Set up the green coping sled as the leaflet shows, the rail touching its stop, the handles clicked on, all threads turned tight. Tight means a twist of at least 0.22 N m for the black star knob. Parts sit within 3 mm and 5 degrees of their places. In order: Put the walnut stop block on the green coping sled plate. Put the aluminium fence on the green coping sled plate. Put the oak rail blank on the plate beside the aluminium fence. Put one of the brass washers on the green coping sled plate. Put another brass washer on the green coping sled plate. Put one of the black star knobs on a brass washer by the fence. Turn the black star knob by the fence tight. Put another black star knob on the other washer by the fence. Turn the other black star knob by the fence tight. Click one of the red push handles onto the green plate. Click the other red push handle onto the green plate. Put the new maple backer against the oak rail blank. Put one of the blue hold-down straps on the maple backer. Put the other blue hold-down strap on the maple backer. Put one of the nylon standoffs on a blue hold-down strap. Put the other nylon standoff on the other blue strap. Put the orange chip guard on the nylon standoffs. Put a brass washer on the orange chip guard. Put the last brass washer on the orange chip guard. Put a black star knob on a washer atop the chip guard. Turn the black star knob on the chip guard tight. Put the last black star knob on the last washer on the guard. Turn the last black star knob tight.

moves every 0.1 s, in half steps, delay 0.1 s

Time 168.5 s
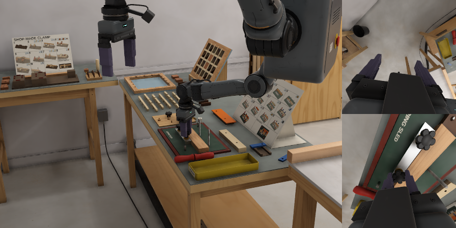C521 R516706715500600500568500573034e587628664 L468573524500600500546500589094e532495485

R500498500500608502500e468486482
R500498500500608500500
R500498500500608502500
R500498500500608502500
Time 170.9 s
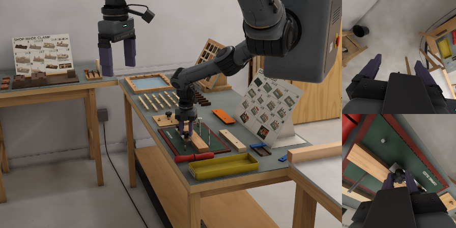C521 R516706715500600500405500532034e557604663 L468573524500600500546500589094e532495485

hold
hold
hold
hold
R500500500500452500500
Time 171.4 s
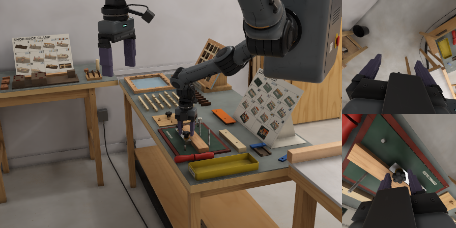C521 R516706715500600500405500532047e557604663 L468573524500600500546500589094e532495485

R500500500500406500500
R502500500500394500500e516522492
R502500500500392500500
R500502500500392500500
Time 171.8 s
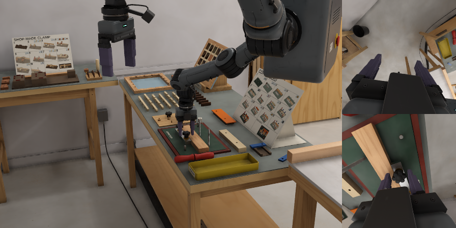C521 R516705715500600500406500466047e560608661 L468573524500600500546500589094e532494485

R498500500500392500500
R500500500500392500500
R500500500500392500500
R500500500500392500500e524528492
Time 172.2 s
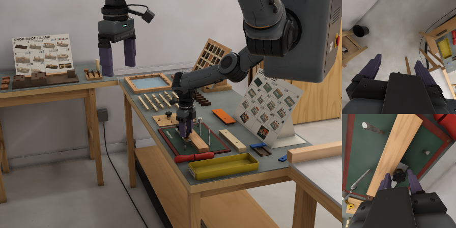C521 R516706715500600500462500407047e564612661 L468573524500600500546500589094e532494485

R500500500500392500500
R500502500500392500500
R498500500500392500500
R500500500500392500500
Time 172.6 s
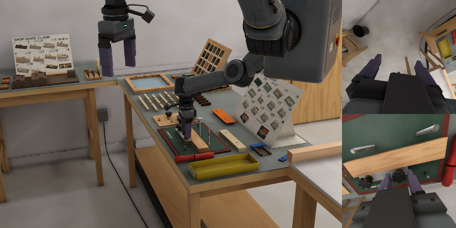C521 R516706715500600501544500410047e569618660 L468573524500600500546500589094e532495485

R500500500500392500500
R500500500498392500500e544530504
R500500502498392500500
R502502502500392500500
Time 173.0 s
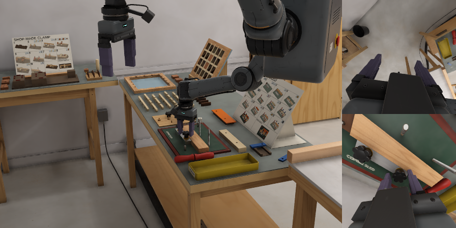C521 R516705715501600500596500473047e578624661 L468573524500600500546500589094e532494485

R500500500500394502500
R500500500498394502500
R500500502500392500500
R498500500500392500500
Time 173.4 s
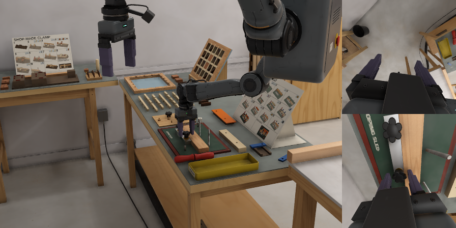C521 R516706715500600500585500553047e586628663 L468573524500600500546500589094e532494485

R500500498500394500500
R500500500500394500500
R500500502498392500500
R500500500498392500500
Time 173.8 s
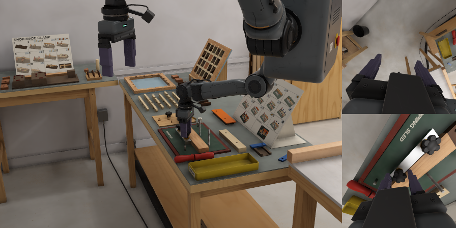C521 R516706715500600501517499599047e590629667 L468573524500600500546500589094e532494485

R500500500500392500500
R500500500500392500500
R500498502498394500500
R498498502498396500500
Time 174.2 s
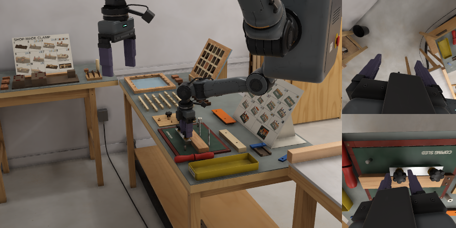C521 R516706715500600501438500578047e591627673 L468573524500600500546500589094e532494485

R498500498498404500460
R500500500500440500460
R502500500500478500460
R500502498498496500460
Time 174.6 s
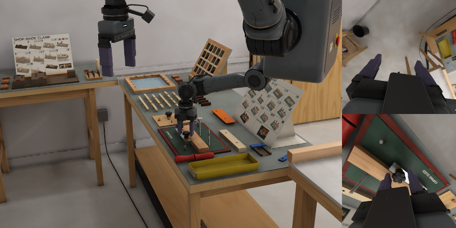C521 R516705715500600501405500532035e591625678 L468573524500600500546500589094e532494485

hold
hold
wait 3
R498500498500546502500
R498500500500594502500
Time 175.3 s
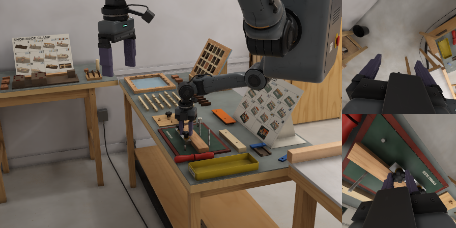C521 R516705715500600501407500535034e591625677 L468573524500600500546500589094e532494485

R498500500500610502500
R498500500500610502500
R498500500500610502500
R498500500500612502500
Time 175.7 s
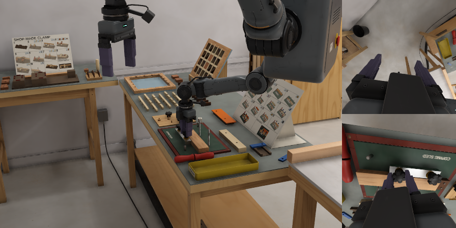C521 R516705715501600500462500592034e590628670 L468573524500600500546500589094e532494485

R498500500500610502500
R498500500500610502500
R498500500502612502500
R498500500502612502500
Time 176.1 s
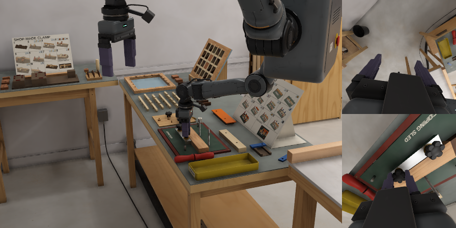C521 R516706715501600500543500590034e588628665 L468573524500600500546500589094e532494485

R498500500502610502500e474494478
R500500500502610502500
R500500500502612502500
R500500500500612502500
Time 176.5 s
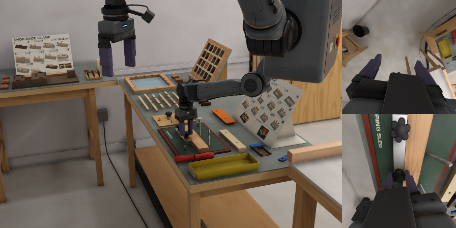C521 R516706715500600500596500528034e582626662 L468573524500600500546500589094e532495485

R500500500500610502500
R500500500500610502500
R500500500500612502500
R500500500500610502500
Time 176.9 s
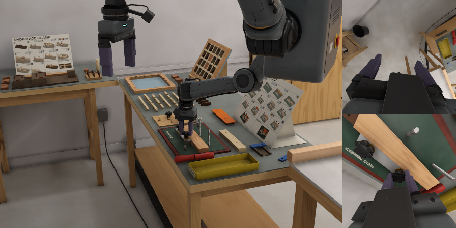C521 R516706715500600500585500447034e573621660 L468573524500600500546500589094e532495485

R500500500500610502500
R500500500500610502500
R500500500502608500500
R500500500502608500500
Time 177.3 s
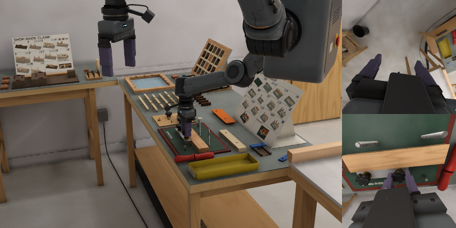C521 R516706715500600500516500401034e566614660 L468573524500600500546500589094e532495485

R500500500502608500500
R500500500502608500500
R500500500502608500500
R500500500502608500500
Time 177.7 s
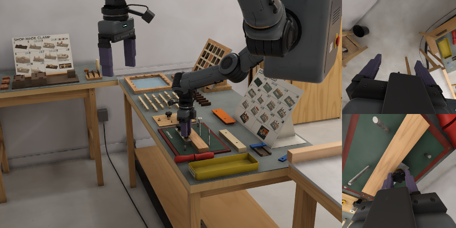C521 R516706715500600500438500422034e561609662 L468573524500600500546500589094e532495485

R500500500502608500500
R500500500500608500500e492488500
R500500500500606500500
R500500498500598500513
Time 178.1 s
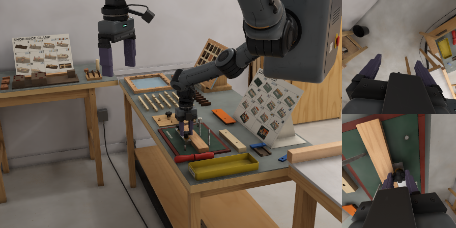C521 R516706715500600500400500493034e558606662 L468573524500600500546500589094e532495485

R500500498500560500500
R500500498500522500500
R500500498500506500500
R500498500
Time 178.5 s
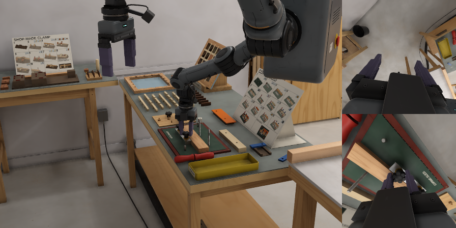C521 R516706715500600500405500531046e557604662 L468573524500600500546500589094e532495485

R500498502
hold
hold
hold
R500500500500454500500
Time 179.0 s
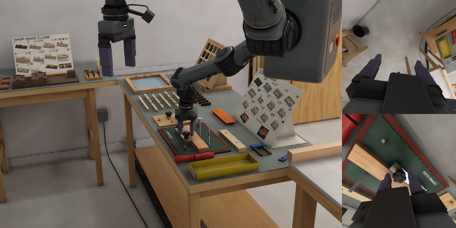C521 R516706715500600500405500531047e557604662 L468573524500600500546500589094e532495485

R500500500500406500500
R500500500500392500500
R500500500500392500500
R500500500500392500500
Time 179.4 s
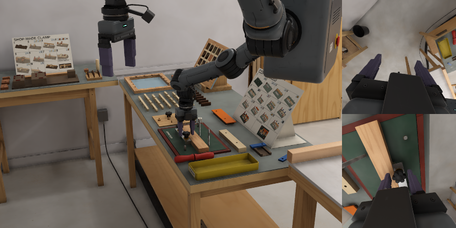C521 R516705715500600500410500456047e560607662 L468573524500600500546500589094e532495485

R500502500500392500500e520524492
R500500502500392500500
R500500500500390500500
R498500500500392502500
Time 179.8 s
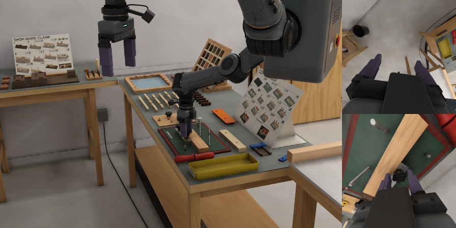C521 R516705715500600500473500404047e564612661 L468573524500600500546500589094e532495485

R500502500500392500500
R502500500500392500500
R500500500500392500500e534530498
R500502500500392500500
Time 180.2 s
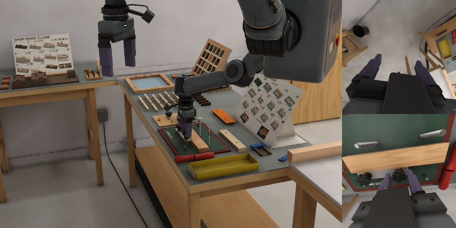C521 R516705715500600500553500415047e570618660 L468573524500600500546500589094e532494485

R500502500500392500500
R500500502500392500500
R500500500500392500500
R500500500500394500500
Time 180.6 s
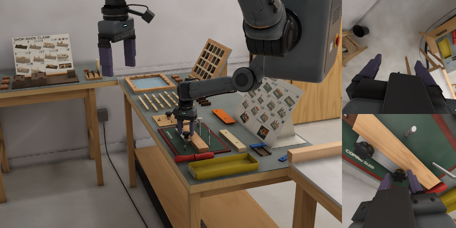C521 R516706715500600501599500483047e578624661 L468573524500600500546500589094e532494485

R500500500498392500500
R500500502498392500500
R500500502500392502500
R500500498500394502500
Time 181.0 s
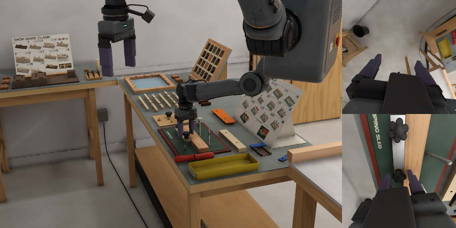C521 R516706715500600500578500562047e585628663 L468573524500600500546500589094e532494485

R500500500500394500500
R498500502500392500500
R500500502498392500500
R500500498498392500500
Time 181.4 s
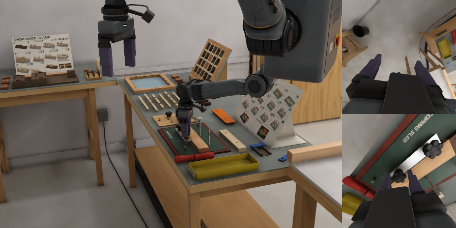C521 R516706715500600500506500600047e589629667 L468573524500600500546500589094e532494485

R500500500500394500500
R500500500500394500500
R500500500500392500500
R498498500498394500500
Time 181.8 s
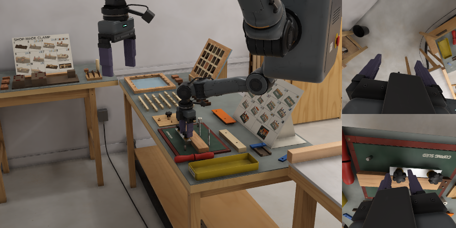C521 R516706715500600501430499572047e591627673 L468573524500600500546500589094e532494485

R500500500498404500460
R500500502500440500460
R500500500500478500460
R500500498498496500460
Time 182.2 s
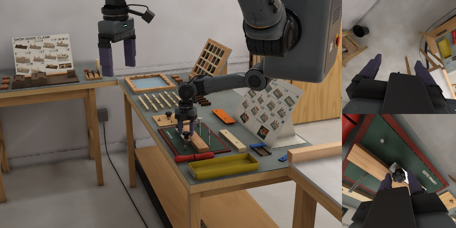C521 R516706715500600501405500531034e591625677 L468573524500600500546500589094e532494485

R500500500498500500490
R500500498500502500490
R500500500500502500490
hold
hold
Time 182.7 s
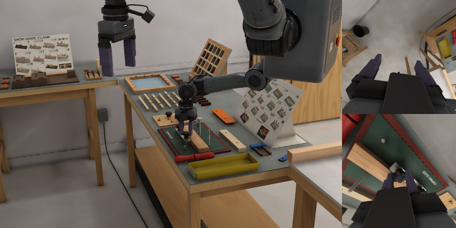C521 R516706715500600501405500531034e591625677 L468573524500600500546500589094e532494485

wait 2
R500500500498544502500
R500500500500588502500
R500500500500600500500
R500500500500602502500
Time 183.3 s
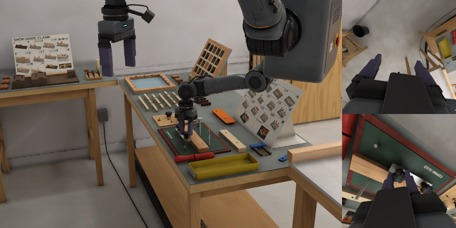C521 R516706715500600500426500568034e591627673 L468573524500600500546500589094e532494485

R500500500500604502500
R500500500500604502500
R500500500500602502500
R500500500500604502500
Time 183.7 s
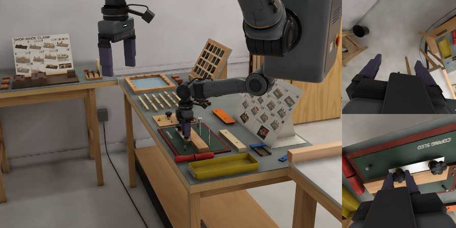C521 R516706715500600500496500600034e590629668 L468573524500600500546500589094e532494485

R500500498500604502500
R500500498500602502500
R500500500500602502500
R500500500500604502500
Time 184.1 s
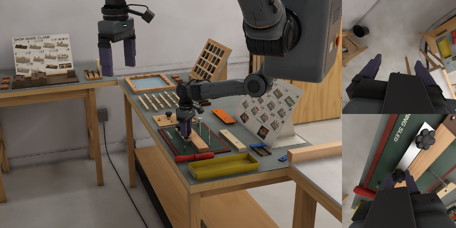C521 R516706715500600500568500573034e586628664 L468573524500600500546500589094e532494485

R500500500500604502500
R500500500500602502500e464484484
R500500500500604500500
R500500500500604500500
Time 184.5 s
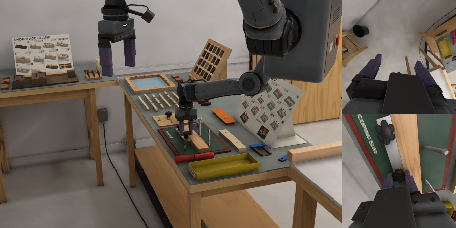C521 R516706715500600500600500503034e579624661 L468573524500600500546500589094e532494485

R500500500500602502500
R500500500500602502500
R500498500500602500500
R500498500500602500500
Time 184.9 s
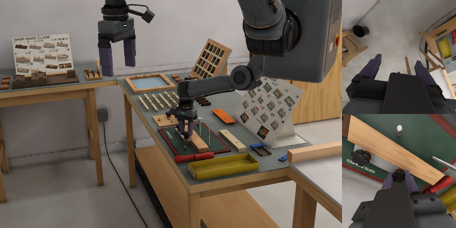C521 R516706715500600500573500431034e570619660 L468573524500600500546500589094e532494485

R500498500502602500500
R500498500502602500500
R500498500502602500500
R500498500502602500500
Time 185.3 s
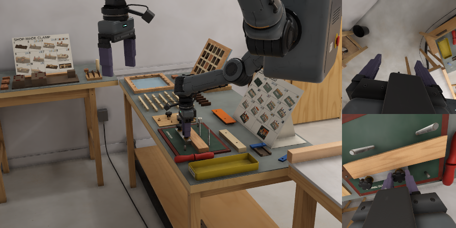C521 R516706715500600500502500400034e564613661 L468573524500600500546500589094e532494485

R500498500502602500500
R500498500500602500500
R500498500500602500500e490488502
R500498500500602500500
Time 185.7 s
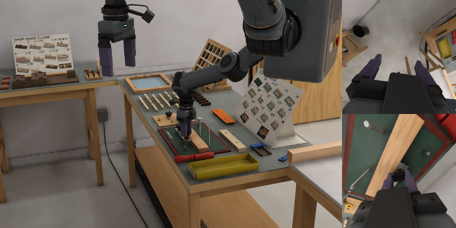C521 R516706715500600500430500428034e561609661 L468573524500600500546500589094e532494485

R500498500500600500500
R500498500500592500513
R500498500500558500500
R500498500500522500500
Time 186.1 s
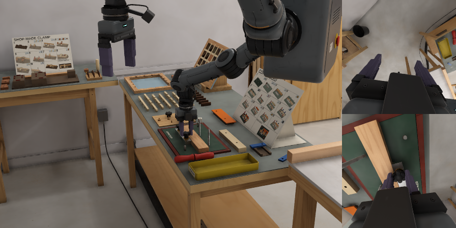C521 R516706715500600500400500490034e559606662 L468573524500600500546500589094e532494485

hold
hold
R500500500
hold
hold
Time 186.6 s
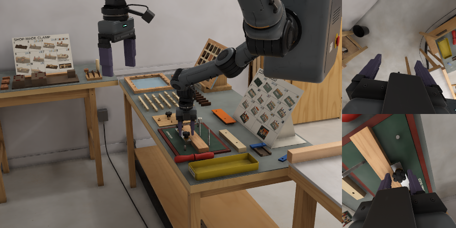C521 R516706715500600500400500495047e559606662 L468573524500600500546500589094e532494485

hold
R500500500500462500500
R500500500500424500500
R500500500500410500500
R500500500500410500500
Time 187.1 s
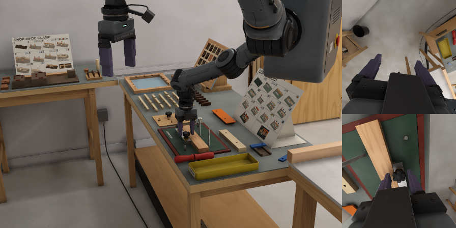C521 R516706715500600500409500459047e560608662 L468573524500600500546500589094e532494485

R500500500500412500500
R500502500500418500460
R500500500500448500460
R500500500500482500460
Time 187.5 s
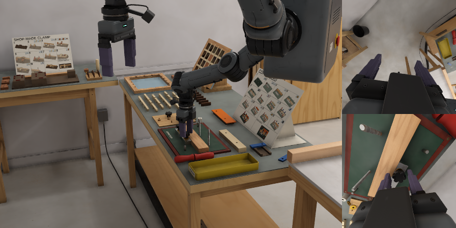C521 R516706715500600500451500413047e562610661 L468573524500600500546500589094e532494485

hold
R500500500500500500460
R500500500500500500490
R500500500500500500490
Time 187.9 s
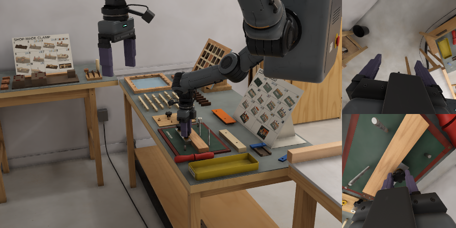C521 R516706715500600500454500411033e562610661 L468573524500600500546500589094e532494485

R500500500500500500490
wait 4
R500500500500538500500
R500500500500578500500
R500500500500592502500
R500500500500586502500e492492498
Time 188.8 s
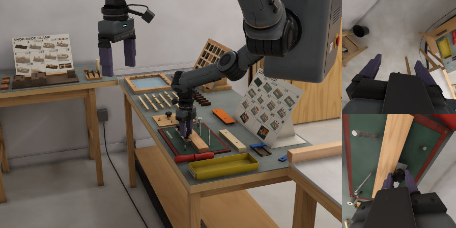C521 R516706715500600500420500440034e560608661 L468573524500600500546500589094e532494485

R500500500500556500500
R500500498500524500490
R500500500500508500490
R500500500500504500490
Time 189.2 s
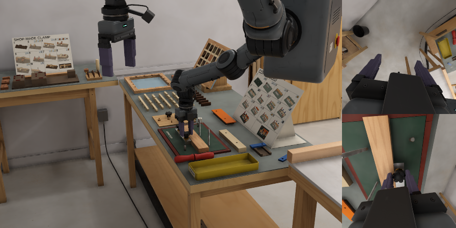C521 R516706715500600500408500460035e560607662 L468573524500600500546500589094e532495485

R500500500500504500500
hold
hold
hold
hold
R500500500500504500513
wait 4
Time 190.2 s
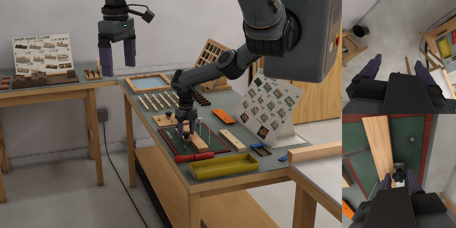C521 R516706715500600500408500461048e560607662 L468573524500600500546500589094e532495485

hold
R500492498
R500480498
R500462500
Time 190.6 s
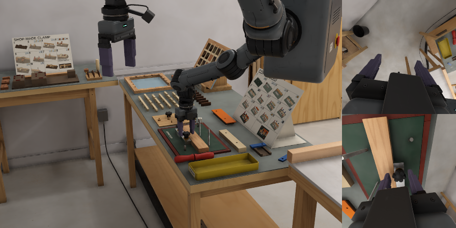C521 R516704715500600500408500461048e559607660 L468573524500600500546500589094e532495485

R500444500
R500432500
R500430500
R500440500
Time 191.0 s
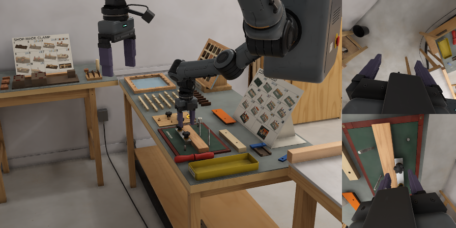C521 R516689715499600501408500461048e556605655 L468573524500600500546500589094e532495485

R500456500
R500474500
hold
hold
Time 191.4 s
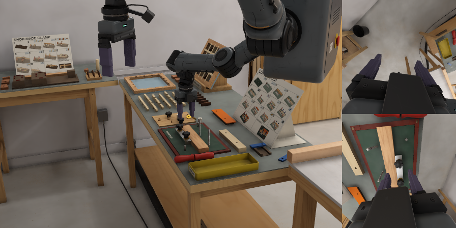C521 R516683715500600500408500461048e555603655 L468573524500600500546500589094e532495485

hold
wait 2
R492498502500498504500
R480496506500498510500
R464494508500498516500e504506498
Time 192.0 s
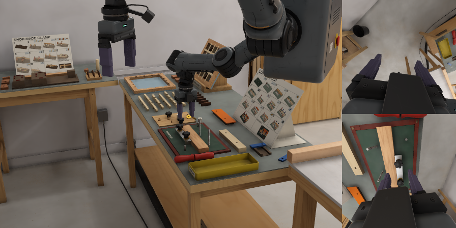C521 R515683715497600500408498461048e555603655 L468573524500600500546500589094e532495485

R450492506500494522500e508512496
R442488502498490526500e510514494
R432480496496486530500e512518494
R428472486494482532500e516522492
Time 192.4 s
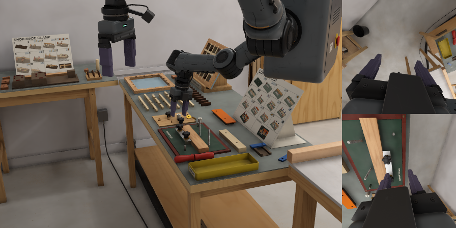C521 R503680716480598499412482456048e557606654 L468573524500600500546500589094e532495485

R432466476494474530500e522528490
R448464476500464522500e532538494
R472472482510458512500e542546496
R494482486518454502500e548548498
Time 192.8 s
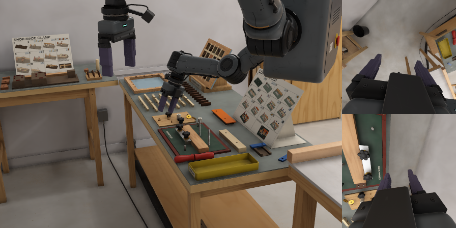C521 R490673712465593491429467438048e563614653 L468573524500600500546500589094e532494485

R504490478522452496500e552548500
R508500460522448492500e556548496
R514510440520446488500e558546494
R520516424518448486500e558540494
